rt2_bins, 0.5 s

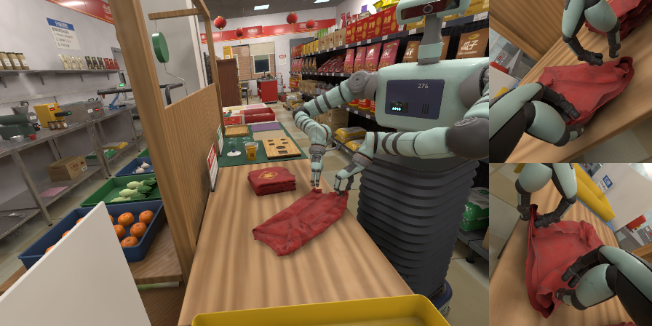R 399 -137 879, 1 0 -100, 82 58 1, 12, tips 13 29 104, 18 53 105, 3 53 104. L 375 -25 880, 1 0 -100, -97 25 -1, 8, tips 13 -31 103, 18 -51 105, 3 -52 105. Base. Camera 1003 498 1333, -39 -84 -37, -89 45 -10

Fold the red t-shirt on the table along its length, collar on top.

0 128 128 129 128 128 128 196 128 124 129 128 130 129 128 130 129 128 128 129 128 128 128 195 128 133 129 128 125 128 128 125 129 128 128 128
